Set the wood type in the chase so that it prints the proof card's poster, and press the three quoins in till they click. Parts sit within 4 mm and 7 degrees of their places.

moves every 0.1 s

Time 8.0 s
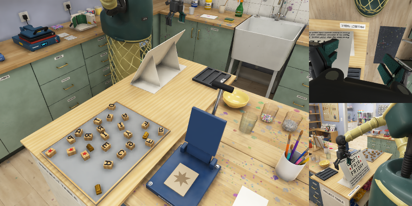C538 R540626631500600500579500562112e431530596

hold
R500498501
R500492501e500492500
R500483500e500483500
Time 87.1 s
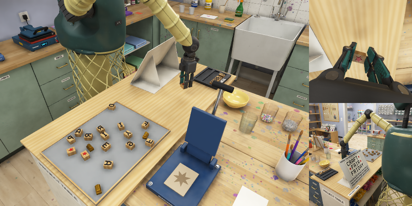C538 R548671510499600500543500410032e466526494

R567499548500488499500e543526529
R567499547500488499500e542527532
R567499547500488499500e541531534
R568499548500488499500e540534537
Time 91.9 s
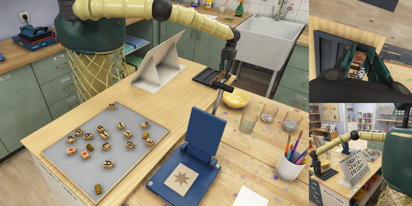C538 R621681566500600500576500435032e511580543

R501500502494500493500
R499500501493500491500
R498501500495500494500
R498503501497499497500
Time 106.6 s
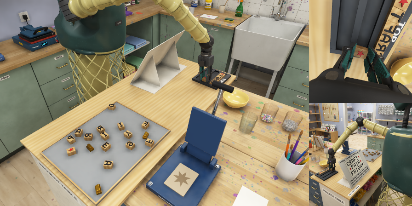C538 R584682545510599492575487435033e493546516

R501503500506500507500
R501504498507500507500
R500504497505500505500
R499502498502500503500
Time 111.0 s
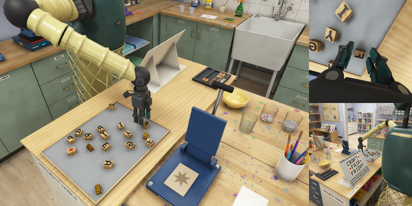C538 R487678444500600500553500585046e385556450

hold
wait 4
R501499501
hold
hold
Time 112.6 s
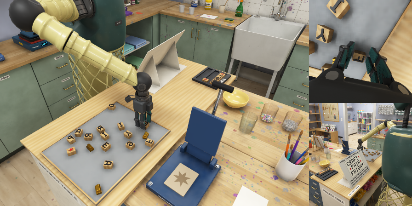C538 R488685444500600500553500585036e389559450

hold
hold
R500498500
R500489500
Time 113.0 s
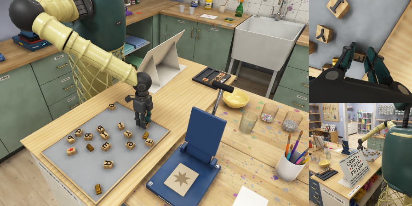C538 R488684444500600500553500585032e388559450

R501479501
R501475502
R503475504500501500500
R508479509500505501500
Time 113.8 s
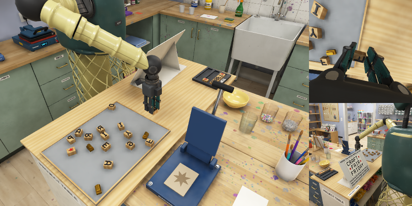C538 R499670455500600500569500572032e396550452

R544500547500522500500
R545500548500523500500
R545499548500523499500
R544500548500523499500
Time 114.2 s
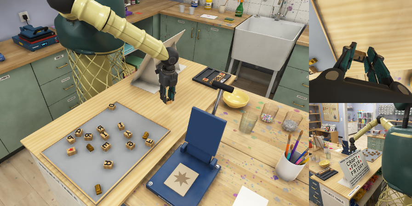C538 R521671478500600500592500540032e420545458

R545499548500523499500
R546499548500523500500e555492527
R545500548500523500500e555493530
R545500548500523499500
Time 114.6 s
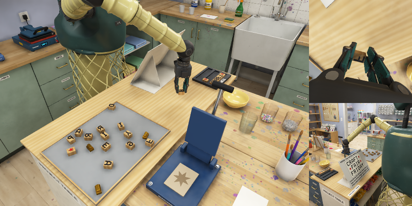C538 R541671499499600500600501506032e445543470

R545499547500523499500
R544499547500524499500
R545500548500524499500e547499539
R545500548500523499500
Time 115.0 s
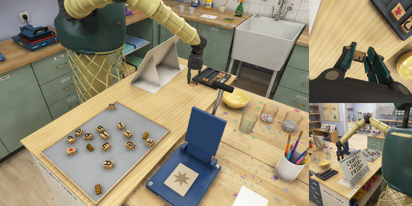C538 R562671520499600500595501470032e467542485

R545499548499522499500
R545501548499521499500
R543503546500518499500e538510543
R538507542500514499500e533513539
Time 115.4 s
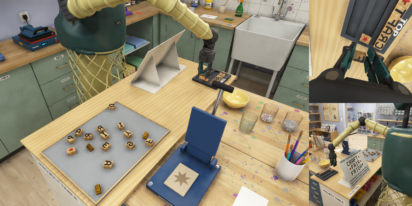C538 R581672541499600500582500443032e486546504

R532510535500510499500e527515533
R524511526500507499500
R517509518500504499500
R511507511500502499500
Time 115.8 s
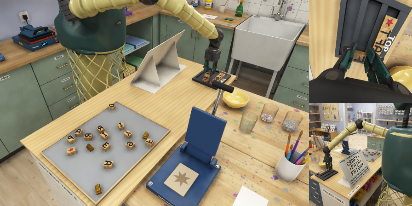C538 R591676552500600500576500435032e496553516

R506508507
R503509503
R501509501
R500507500
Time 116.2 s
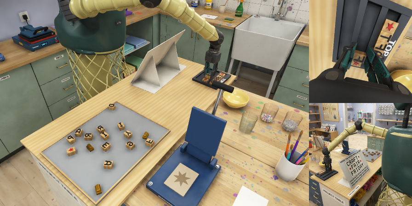C538 R592680553500600500576500435032e498556518

R500504500
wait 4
R499500500
hold
R499500500
hold
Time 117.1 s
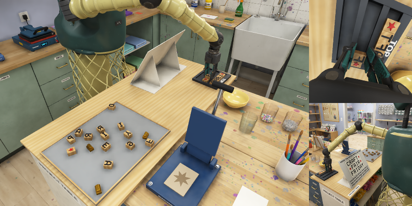C538 R592681553500600500576500435032e498557518

hold
R500501500497500496500
R500501500493500492500
R499502501493500492500
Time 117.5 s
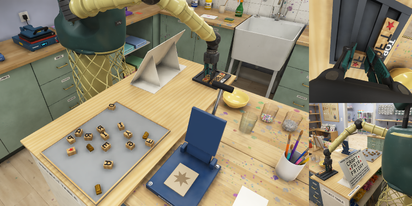C538 R592681553508600494576490435032e498553520

R498502502496500495500
R497503501
R498502501500500501500
R499503501503500505500
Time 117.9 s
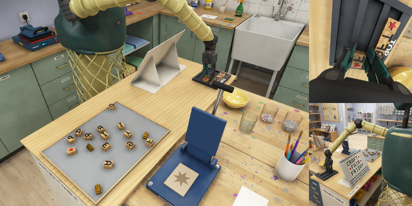C538 R591683554509599492575488435032e498550522

R501503500506500507500
R501504498507501507500
R500504497505500505500
R498502497
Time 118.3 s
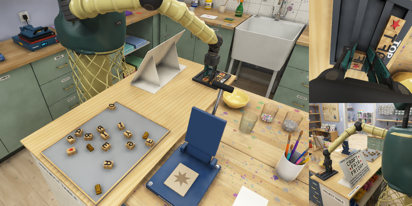C538 R592684552500600500576500435032e498559517

R498500497500500501500
R498501498
R499503499
hold
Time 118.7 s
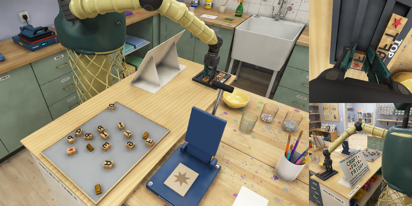C538 R591685552500600500576500435032e498559517

hold
R499501499500500500515
R499500499500500500505
hold
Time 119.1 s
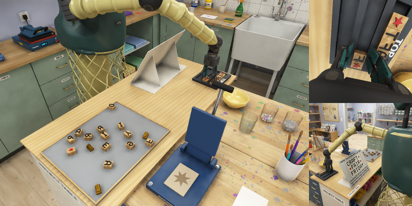C538 R591685552500600500576500435041e498559516

R501497500e501497503
R500489501e499490503
R500481500
R499476499
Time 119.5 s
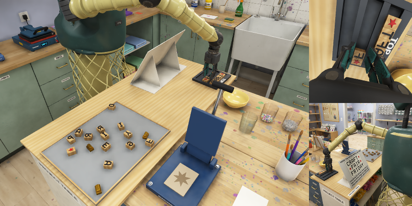C538 R591679552500600500576500435038e497556517

R497477497500500500508
R492482491500499500500
R484489483500498500500
R473495470500497500500
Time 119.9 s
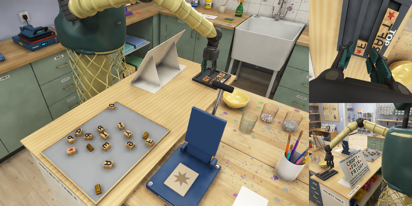C538 R587673548500600500577500436046e492549512

R464498460500496501500e473485467
R457500452501495501500e467485462
R454500448501494500500e461486459
R452500446500494500500e458489458
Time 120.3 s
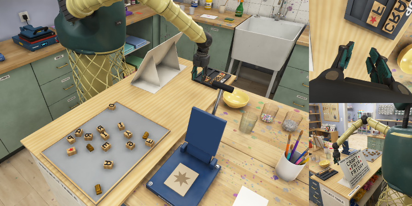C538 R569672528501600500581500442046e477542496

R452499445500494501500e457492460
R453499445500494501500e455493462
R453500445500494501500e454495465
R453499446500495501500e452496467
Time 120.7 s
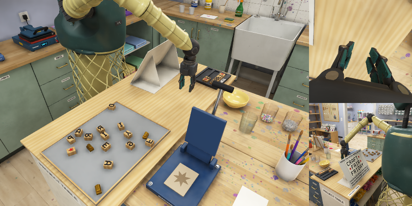C538 R545672500500600500587500451046e457539479

R452500446500495501500e450499468
R453500446500494501500e449500470
R453500446500494501500e448502473
R453500446500495501500e447503476
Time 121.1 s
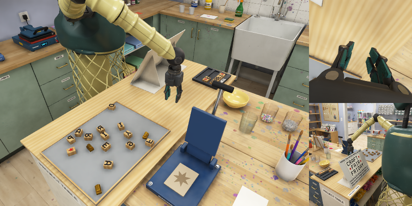C538 R524672476500600501591500458046e433539466

R453500446499494500500e446505478
R453500446499494500500e447505481
R453499446500495501500
R453499446500495501500
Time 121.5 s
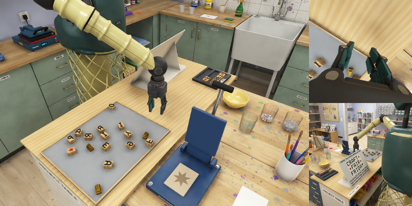C538 R502672452500600501594500466046e409542457

R453500446500494501500
R454500446499494501500
R456499446499495500500
R457499447499495500500
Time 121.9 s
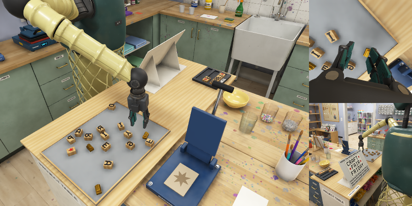C538 R482672428501600500597500475046e386548453

R459499448499495501500e467512497
R463499452500495501500e473509499
R468500456500496500500
R471501460499497500500
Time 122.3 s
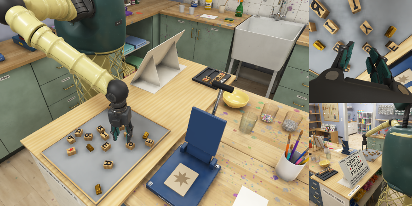C538 R465672408501600501598500481046e372553452

R474502464499497501500
R479505468
R483508472499498500500
R488508477499498500500
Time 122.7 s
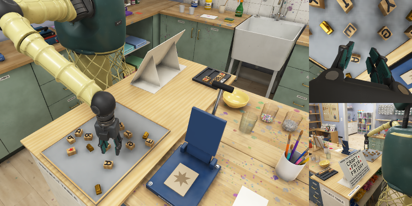C538 R456675394500600501599500485046e367558451

R491507481
R495505486
R498503492
R500501497
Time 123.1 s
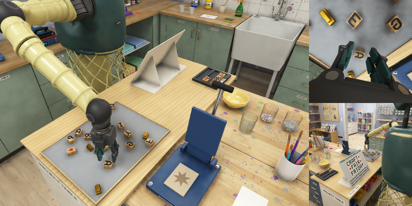C538 R454678388500600500599500485046e369561450

R500500499
hold
hold
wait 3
R501498502
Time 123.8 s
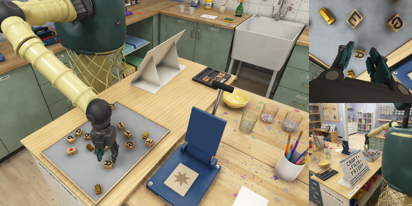C538 R454678388500600500599500485046e369561450

hold
hold
hold
R501504500500498500500
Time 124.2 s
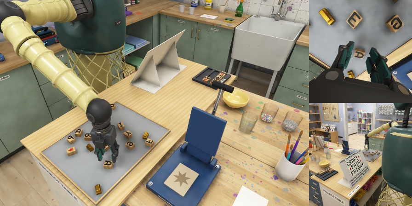C538 R454678388500600500599500485046e369561450

R501509500500496500500
R501513500500497500500
R500513500
R500509501
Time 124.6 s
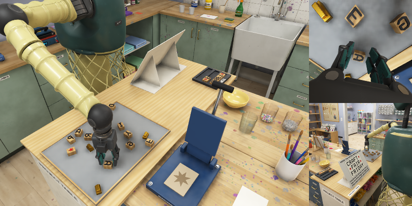C538 R454683388500600500599500489046e371564450

R500505501500500500478
R501501501
hold
hold
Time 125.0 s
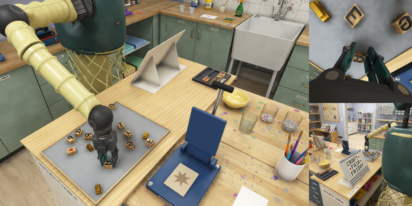C538 R454685388500600500599500489032e372564449

R500497501
R500488501
R500479501
R501474502
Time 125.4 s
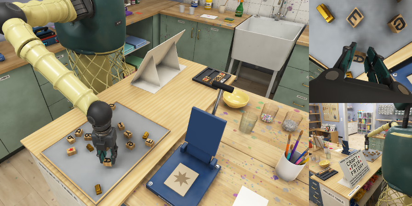C538 R454680388500600500599500489032e370563450

R503475504
R506479508500501500500
R510485513500502500500
R515492520500502501500e506489502
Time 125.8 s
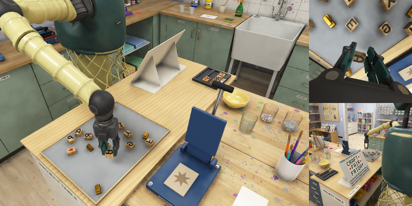C538 R457671391500600500599500488032e367559451

R520496525500502501500e512489501
R525499531500503500500e514490501
R529499536500504500500
R533498541500505500500
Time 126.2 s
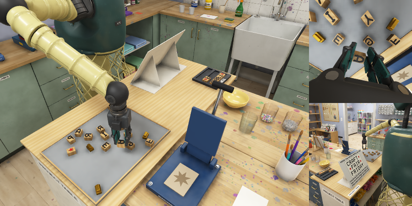C538 R467671404500600500599500483032e374554452

R537498545500505500500
R542500551500505500500
R546500556501506499500
R549499561501507499500e545483507
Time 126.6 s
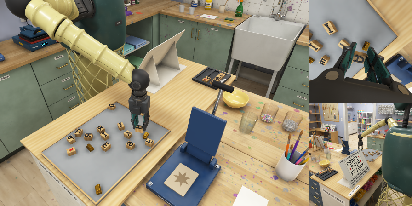C538 R488671429500600500596500473032e388548453

R551499565500507500500
R553499566500507500500
R553500566501507500500
R553499565501507499500
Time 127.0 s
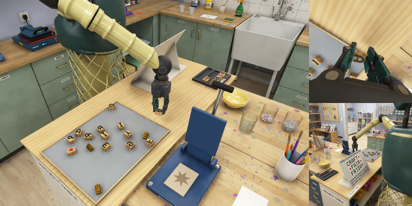C538 R512670457499600500593501463032e413541458

R553500565500507499500e560491522
R553499565500507499500e562491527
R554498566500506499500e560494529
R553499566500506500500e559498532
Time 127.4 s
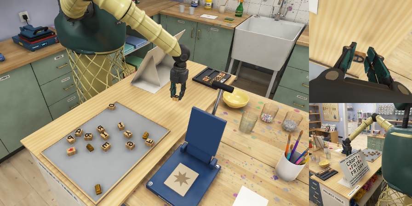C538 R536670486499600499589500454032e440537469

R553500565501507500500e558501535
R553500564501507499500e555503537
R554499564500507499500e553505540
R554499565500507499500e552507543
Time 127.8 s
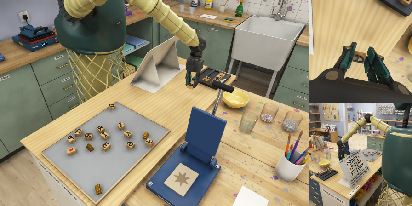C538 R559670514499600500583501444032e465539486

R553500565500507499500e550510545
R554501565500506499500e547514547
R553503563500505499500e544518548
R547507555500504499500e539521545
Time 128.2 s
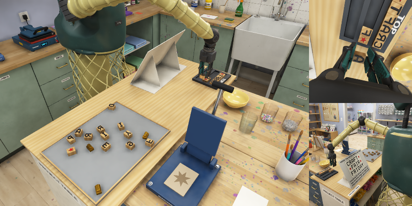C538 R583672542499600500578501437032e487545506

R539510547500503499500
R530510535
R522508525500501499500
R514507515
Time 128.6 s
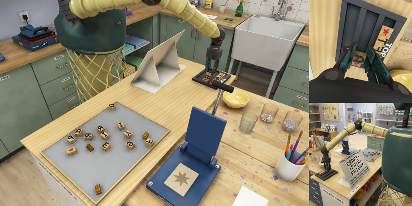C538 R595676557499600500576501435032e498554520

R509508509
R505509504500500499500
R502510501
R500507500
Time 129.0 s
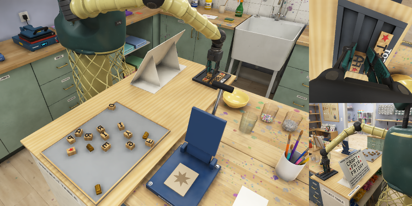C538 R596680559500600500576500435032e501558523

R500503500
hold
R499500500
hold
hold
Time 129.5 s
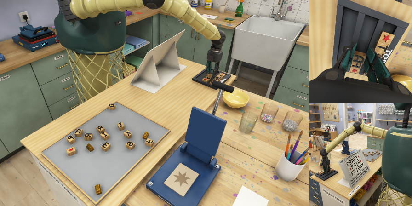C538 R596681559500600500576500435032e501559523

hold
hold
R500500500
R500500499
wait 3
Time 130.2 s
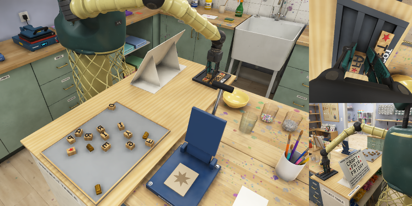C538 R596681558500600500576500435032e501559523

R500501500496501495500
R500502500493501491500e501479514
R499502501494501492500
R499503501496500496500
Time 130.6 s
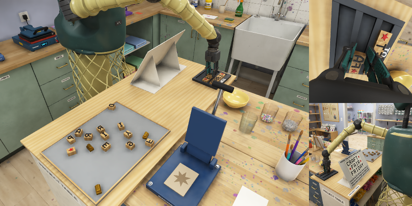C538 R596682559510599492575487435032e501553527

R498503501
R498502502501500501500
R499502501504500504500
R500504499506500507500
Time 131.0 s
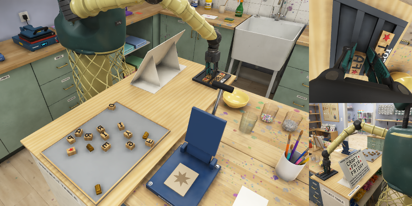C538 R596683559507600493575490435032e501554526

R500505498506500507500
R500504497504501505500
R499501497502501502500
R498500497
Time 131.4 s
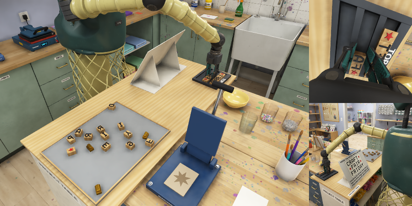C538 R596684557500600500575500434032e501561523

R498502499
R499503499
R499503499
hold
hold
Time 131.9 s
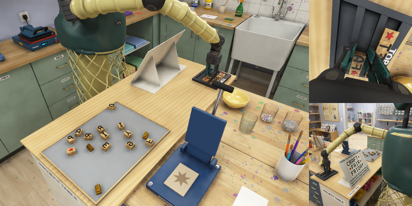C538 R596685557500600500575500434032e501561522

R499501499500500500514
R499501499499500500505
R500499500
R501496501
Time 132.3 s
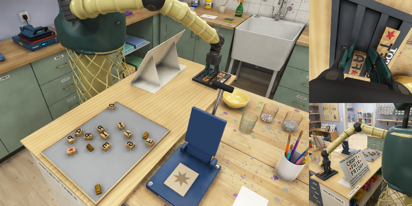C538 R595685557500600500575500434043e501561522

R500490501e499491502
R500482500e497487500
R499476499e495484498
R497476498500500500508e494484496
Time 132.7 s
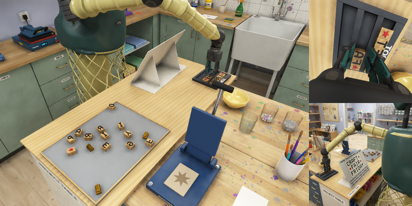C538 R595678557500600499575499434038e500556522

R492482493e492485492
R485488486501501501500e488485486
R474495476501503501500e483483478
R466498467500504500500e478481472
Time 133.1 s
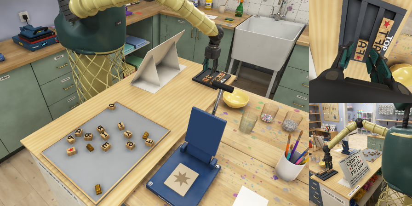C538 R588672551500600500574500432046e494548516

R458499461500504500500e472480467
R454499458500504500500e469479466
R453500457500504501500e467480467
R453500457500505501500e466482468
